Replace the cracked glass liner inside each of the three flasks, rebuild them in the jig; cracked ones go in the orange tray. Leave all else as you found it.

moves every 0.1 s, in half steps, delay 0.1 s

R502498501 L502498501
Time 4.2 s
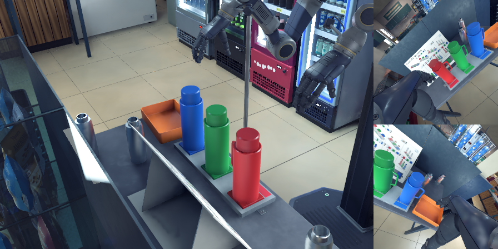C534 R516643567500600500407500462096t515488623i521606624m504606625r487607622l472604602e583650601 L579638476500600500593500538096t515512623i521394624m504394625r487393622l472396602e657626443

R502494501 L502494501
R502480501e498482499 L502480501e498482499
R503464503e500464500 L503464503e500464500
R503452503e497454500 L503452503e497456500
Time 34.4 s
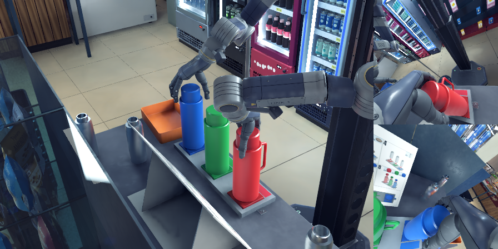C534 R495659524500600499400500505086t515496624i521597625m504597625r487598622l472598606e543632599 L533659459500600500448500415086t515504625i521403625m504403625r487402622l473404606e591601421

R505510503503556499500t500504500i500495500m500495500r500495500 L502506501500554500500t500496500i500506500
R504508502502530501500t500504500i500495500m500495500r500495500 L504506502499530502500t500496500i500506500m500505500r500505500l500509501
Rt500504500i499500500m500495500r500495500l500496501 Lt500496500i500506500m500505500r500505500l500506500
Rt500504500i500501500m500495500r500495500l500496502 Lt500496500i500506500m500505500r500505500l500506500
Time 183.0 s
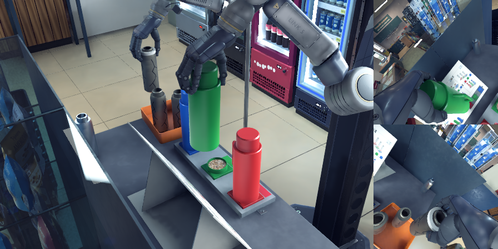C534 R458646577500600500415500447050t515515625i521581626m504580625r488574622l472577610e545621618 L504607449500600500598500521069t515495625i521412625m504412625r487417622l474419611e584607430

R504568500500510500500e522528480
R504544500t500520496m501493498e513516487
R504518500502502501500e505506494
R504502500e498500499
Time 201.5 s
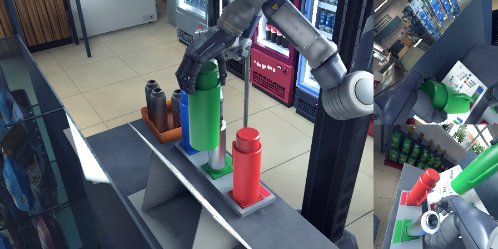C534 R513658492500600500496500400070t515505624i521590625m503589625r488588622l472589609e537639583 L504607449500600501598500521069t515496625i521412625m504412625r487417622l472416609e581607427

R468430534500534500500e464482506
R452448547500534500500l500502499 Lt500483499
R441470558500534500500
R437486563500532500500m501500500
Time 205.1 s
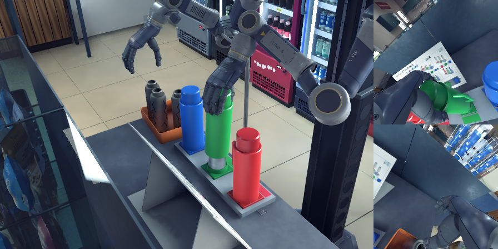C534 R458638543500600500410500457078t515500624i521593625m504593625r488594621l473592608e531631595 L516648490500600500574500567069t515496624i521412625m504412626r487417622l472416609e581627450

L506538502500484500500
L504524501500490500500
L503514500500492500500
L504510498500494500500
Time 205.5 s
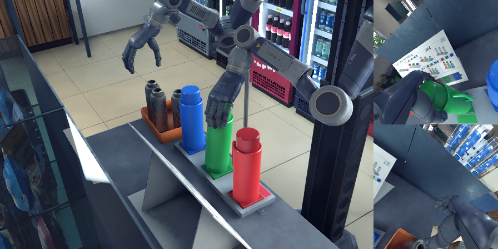C534 R458638544500600500410500457078t515500624i521593625m504593625r488594621l473592608e531631595 L516658490500600500565500576069t515496624i521412625m504412626r487417622l472416609e583630454

L506512499
hold
hold
L506504499
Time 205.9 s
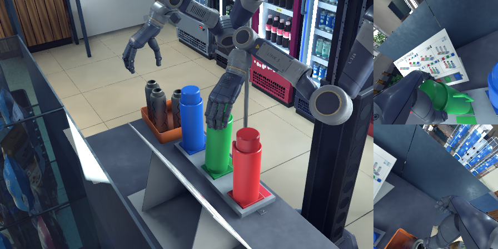C534 R458638544500600500410500457078t515500624i521593625m504593625r488594621l473592608e531631595 L516658490499600500562500578069t515496624i521412625m505413625r487417622l472416609e583630455

L506496499
L506492499
L504488501500500500500
L504488501
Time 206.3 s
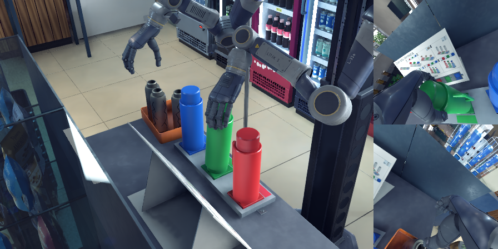C534 R458638543500600500410500457078t515500624i521593625m504593625r488594621l473592608e530631595 L516658490500600500563500578069t515496624i521412625m505412626r487417622l472416609e583630455

L503492500
hold
hold
hold
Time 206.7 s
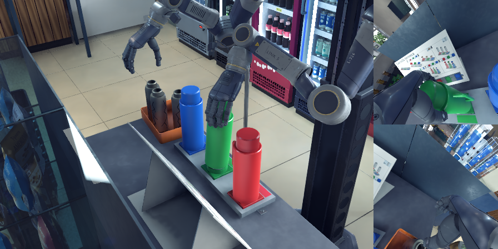C534 R458638544500600500410500457078t515500624i521593625m504593625r488594621l473592608e531631595 L516657490500600500562500578069t515496624i521412625m505412626r487417622l472416609e582630455

hold
L504498498
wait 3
L507502497
L508508496500498500500
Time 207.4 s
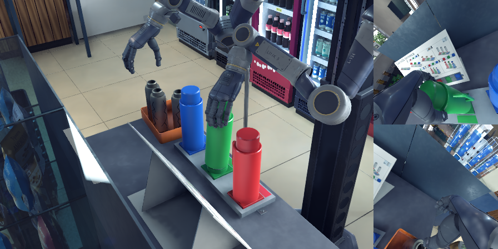C534 R458638543500600500410500457078t515500624i521593625m504593625r488594621l473592608e531631595 L516657490500600500562500578069t515496624i521412625m505412626r487417622l472416609e582630455

L508510496
L506510499
L503508500
L503506500
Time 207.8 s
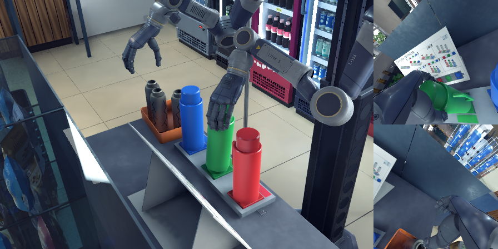C534 R458638543500600500410500457078t515500624i521593625m504593625r488594621l473592608e531631595 L517659489500600500562500579069t515496624i521412625m505412626r487417622l472416609e584631455

hold
Lt499483500m500506499
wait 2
L504504501500524500500t500477499i499513500m501507499e512500479
L503504500500550500500t500475498
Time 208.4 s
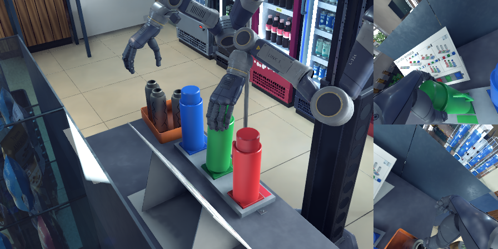C534 R458638544500600500410500457078t515500624i521593625m504593625r488594621l473592608e531631595 L517659489500600500562500579069t515496624i521412625m504413625r487417622l472416609e584631455

L503504500500572500500t500474498i499515499m501508499r500501500l500501500
L503504500500590500500e555500441
L503504502501598498500
L503504502501600498500e541478433
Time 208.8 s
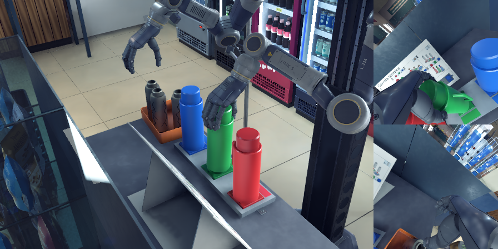C534 R458638543500600500410500457078t515500624i521593625m504593625r488594621l473592608e531631595 L516659489500600500592500538069t515496624i521412625m504413625r487418622l472417609e593632444

L502504504501600498500
L504504505501598498500e507450436
L504506505501596498500
L503506502501596498500
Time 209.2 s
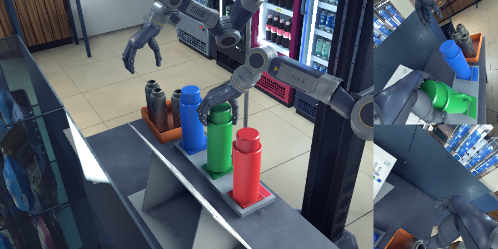C534 R458638543500600500410500457078t515500624i521593625m504593625r488594621l473592608e531631595 L516659490499600499594500465069t515495624i521412625m504413624r487418622l472417609e598624430

L502506501500594497500
L501504498500594497500
L503504500500596497500
L502504501500598497500
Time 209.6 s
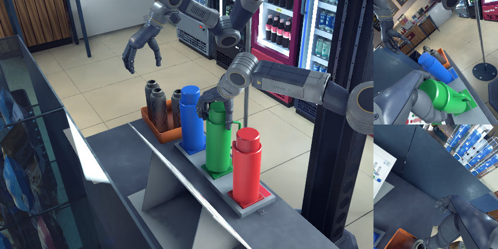C534 R458638544500600500410500457078t515500624i521593625m504593625r488594621l473592608e531631595 L515660491499600500549500413069t515495624i521411625m504412625r487418622l472417609e590614425

L503504502500600497500
L503504502500600500500
L503504502500600500500e415456567
L503502502500600500500
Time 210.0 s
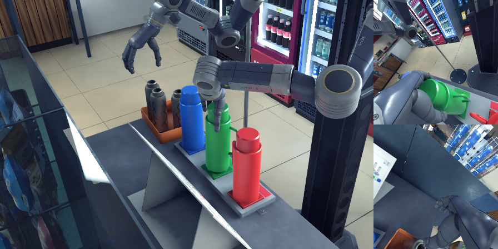C534 R458638543500600500410500457078t515500624i521593625m504593625r488594621l473592608e531631595 L514660491499600500477500403069t514495624i521411625m504412625r487418622l472417609e574607433

L503502502501600498500
L505502504500600497500
L505502504500588497500e452464587
L503502502501572498500t500479499i499514500
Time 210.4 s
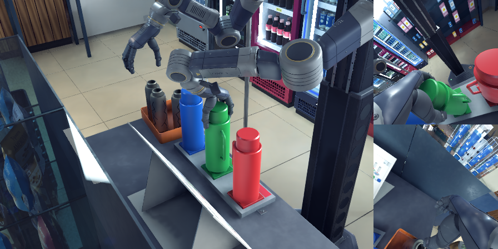C534 R458638543500600500410500457078t515500624i521593625m504593625r488594621l473592608e531631595 L514660491499600499417499444069t514495624i521412625m504412625r487418622l472417609e559598451

L506500499501548498500t500491500i500505500m500503500
L507500497501524498500t500501500i500499500m500499500r500499500
L504500498501510498500t500502500i500498500m500498500r500498500l500498500
Lt500502500i500497500m500496500r500496500l500497500
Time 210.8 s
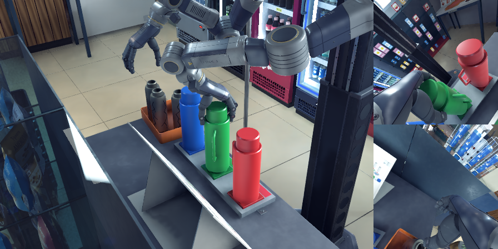C534 R458638544500600500410500457078t515500624i521593625m504593625r488594621l473592608e531631595 L514660492499600500402499479071t514497624i521411625m504412625r487418622l472417609e554594460

Lt500503500i500496500m500496500r500495500l500496500
Lt501506500i500492500m500493500r500486500l500487497
Li500494500
Lt501503500
